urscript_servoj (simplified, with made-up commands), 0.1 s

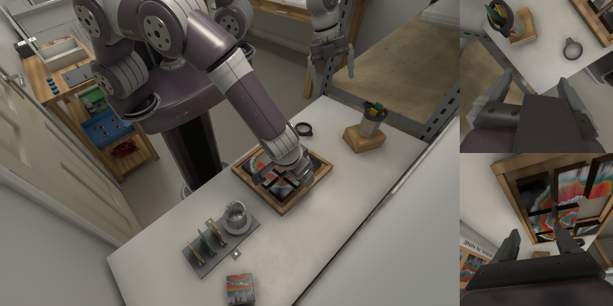R joints -20 27 53 64 -139 -33 78, 464 41 72, 3 38 -92, -100 4 -1, 68. L joints 34 -5 38 122 -129 -11 43, 343 341 176, 34 5 -94, -75 -58 -31, 94. Torso joints 739. Base. Camera 652 -283 611, -54 34 -77, 64 76 -12
right: servoj([-0.3445, 0.4726, 0.9171, 1.1252, -2.4338, -0.5740, 1.3648])
right: rq_move(70)
left: servoj([0.5950, -0.0912, 0.6560, 2.1290, -2.2530, -0.1952, 0.7527])
left: rq_move(0)
set_torso([0.739])
set_base([0.000, 0.000, 0.0000])

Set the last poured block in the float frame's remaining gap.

right: servoj([-0.2285, 0.4973, 0.8462, 1.1252, -2.5078, -0.6287, 1.4196])
right: rq_move(43)
left: servoj([0.5931, -0.0891, 0.6540, 2.1292, -2.2537, -0.1939, 0.7551])
